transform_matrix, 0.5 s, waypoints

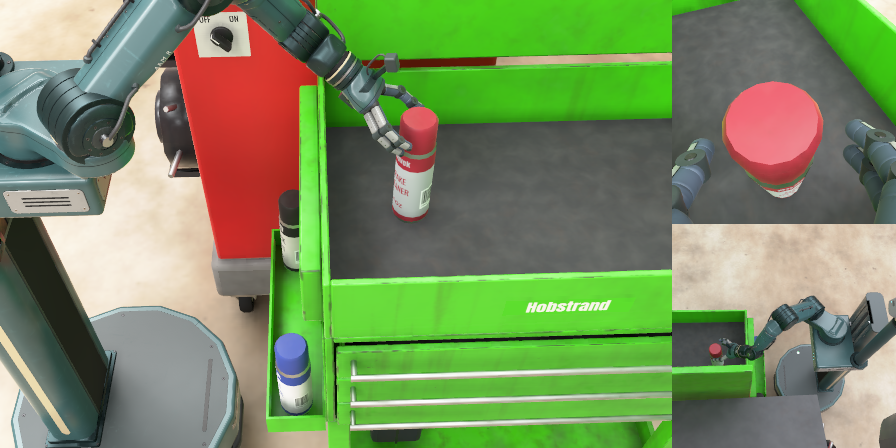R 626 58 1030, 74 -29 -61, -35 -94 2, 88, tips 0 -55 122, 10 47 124, -10 48 124. Camera 487 -829 1856, 1 64 -77, 100 -3 -1
matrix: 0.572 -0.352 0.741 0.626 -0.199 -0.936 -0.291 0.058 0.796 0.019 -0.605 1.030; gripper: 0.088; thumb: 0.000 -0.055 0.122; index: 0.010 0.047 0.124; middle: -0.010 0.048 0.124

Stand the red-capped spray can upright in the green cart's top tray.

matrix: 0.573 -0.352 0.741 0.562 -0.198 -0.936 -0.291 0.083 0.795 0.020 -0.606 1.098; gripper: 0.106; thumb: 0.000 -0.064 0.122; index: 0.010 0.062 0.123; middle: -0.010 0.063 0.123
